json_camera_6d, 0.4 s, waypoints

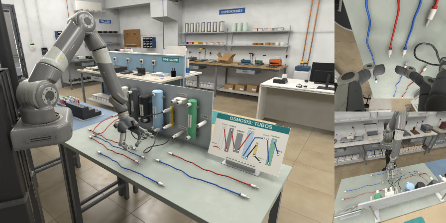R -179 197 1247, 29 95 14, 60 -29 74, 23, tips 0 -24 158, 30 124 157, 0 22 160, -30 125 157. Base. Camera 670, -1 -95 -31
{"arm": {"position": [-0.179, 0.197, 1.247], "rotation": [-0.745, 0.134, 0.653, 0.600, -0.293, 0.744], "gripper": 0.023, "thumb": [0.000, -0.024, 0.158], "index": [0.030, 0.124, 0.157], "middle": [0.000, 0.022, 0.160], "ring": [-0.030, 0.125, 0.157]}, "base": [0.000, 0.000, 0.000]}

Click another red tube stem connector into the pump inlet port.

{"arm": {"position": [-0.174, 0.248, 1.265], "rotation": [-0.714, 0.116, 0.690, 0.639, -0.296, 0.710], "gripper": 0.023, "thumb": [0.000, -0.025, 0.158], "index": [0.030, 0.124, 0.157], "middle": [0.000, 0.022, 0.160], "ring": [-0.030, 0.124, 0.157]}, "base": [0.000, 0.000, -0.001]}
